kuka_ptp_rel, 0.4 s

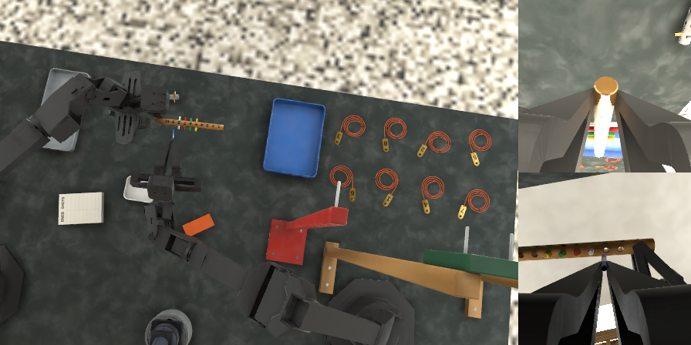R joints 71 47 74 -96 69 128, 428 28 116, 99 4 -10, -3 99 12, 3. L joints 38 37 59 20 69 -56, 480 62 118, 3 -42 -91, 100 2 2, 13. Camera 247 -185 965, 16 1 -99, 9 -100 0

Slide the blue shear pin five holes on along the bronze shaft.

R: PTP_REL {A1 -0.59, A2 0.76, A3 -1.51, A4 0.01, A5 -0.51, A6 -0.85}
R: GRIP(1.0)
L: GRIP(8.8)
